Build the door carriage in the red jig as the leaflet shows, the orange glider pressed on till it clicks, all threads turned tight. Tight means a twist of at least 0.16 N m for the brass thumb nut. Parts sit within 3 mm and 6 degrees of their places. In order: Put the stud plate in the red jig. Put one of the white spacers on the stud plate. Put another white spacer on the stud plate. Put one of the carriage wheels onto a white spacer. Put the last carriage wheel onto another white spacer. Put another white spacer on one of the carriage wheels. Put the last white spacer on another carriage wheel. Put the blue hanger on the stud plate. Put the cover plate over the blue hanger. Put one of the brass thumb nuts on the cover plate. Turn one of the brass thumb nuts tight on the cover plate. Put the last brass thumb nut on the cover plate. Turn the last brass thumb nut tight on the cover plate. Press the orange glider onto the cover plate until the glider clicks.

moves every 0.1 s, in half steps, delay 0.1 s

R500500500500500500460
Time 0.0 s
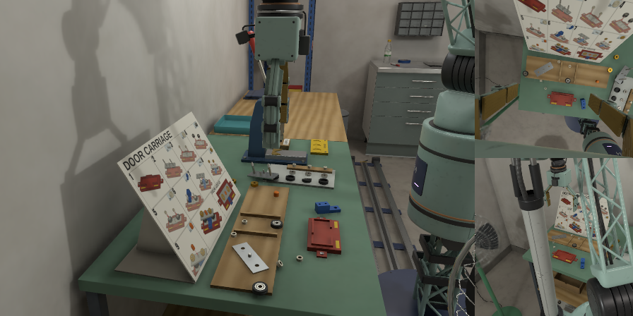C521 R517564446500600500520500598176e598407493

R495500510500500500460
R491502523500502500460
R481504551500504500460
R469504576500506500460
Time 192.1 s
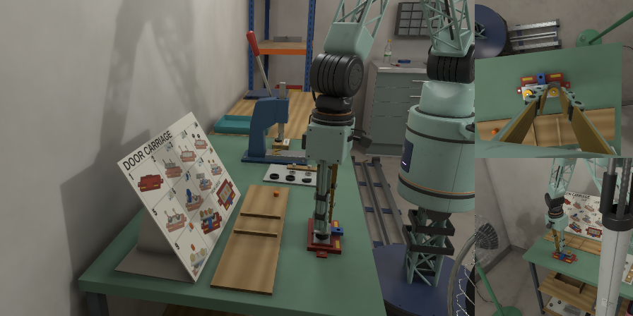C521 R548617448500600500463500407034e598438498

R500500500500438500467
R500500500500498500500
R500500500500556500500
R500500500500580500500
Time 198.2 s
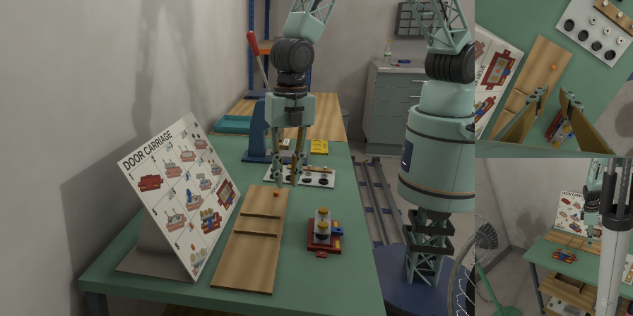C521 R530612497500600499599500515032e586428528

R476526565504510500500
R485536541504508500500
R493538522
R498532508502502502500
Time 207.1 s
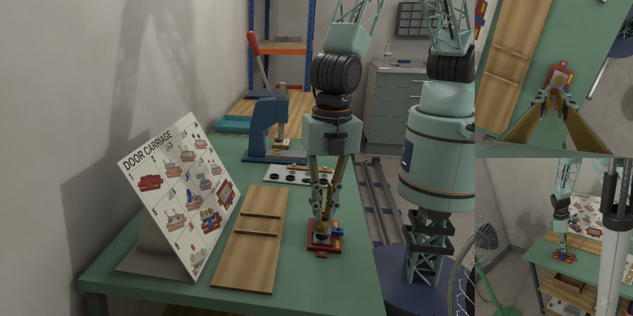C521 R550617457500600500600500505015e597435502

R500520500
hold
R500518500
R500510500
R500502500500500500510
R500500500
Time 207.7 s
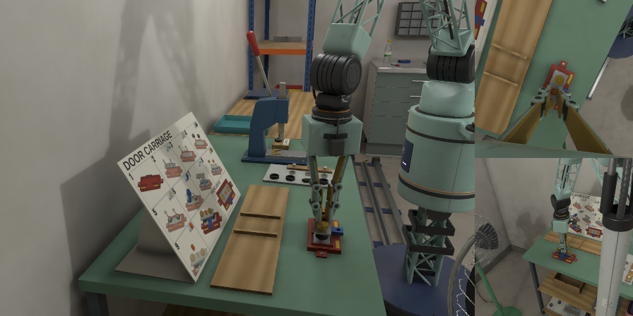C521 R550618457500600500600500505015e597435502

hold
hold
R500498500
R500486500
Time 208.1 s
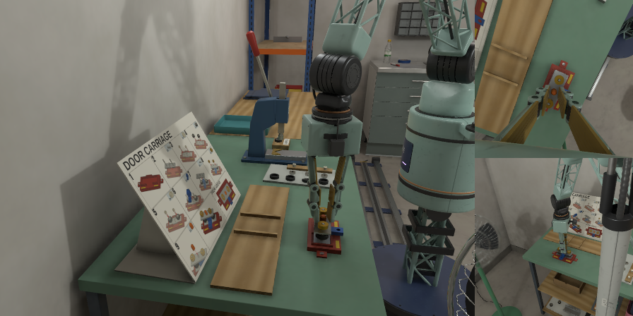C521 R550618457500600500600500505025e597435502

R500470500
R500442500
R500422500
R502410500
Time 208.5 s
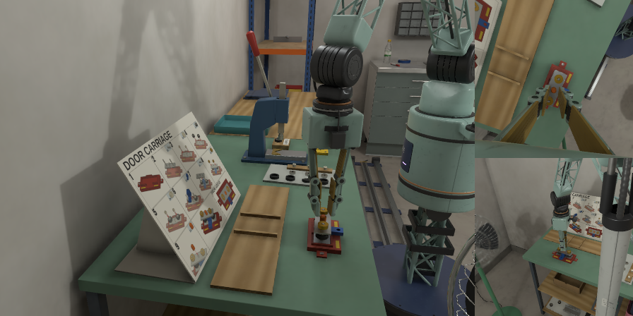C521 R550612457500600500600500505025e600431505

R500414500502500500540
R500428500502500500540
R500442500502500498540
R500462500500500498540
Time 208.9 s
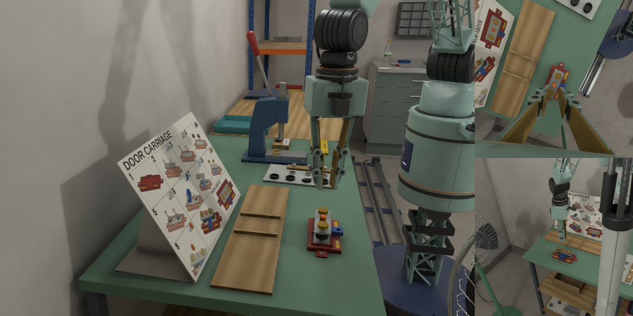C521 R550594457499600500600501505028e607421512

R500478498500500498530
R500490500
hold
R500500500
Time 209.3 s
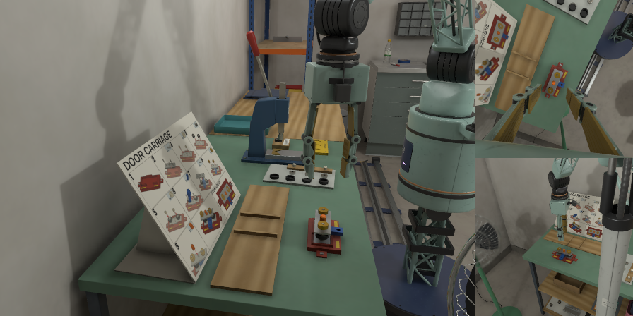C521 R550588457500600500600500505071e610419514

hold
hold
hold
hold
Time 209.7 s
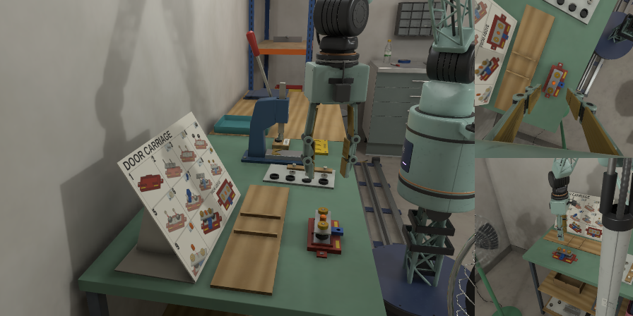C521 R550588457500600500600500505071e609419514

hold
hold
hold
hold
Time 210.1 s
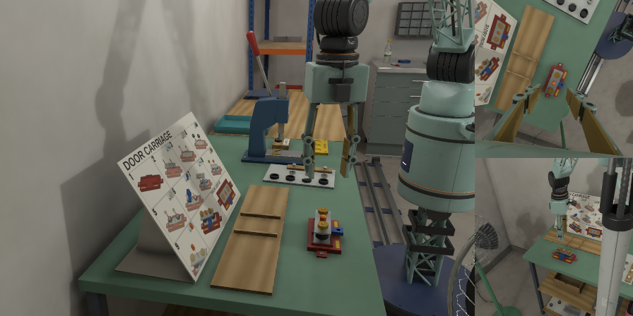C521 R550588457500600500600500505071e609419514

done
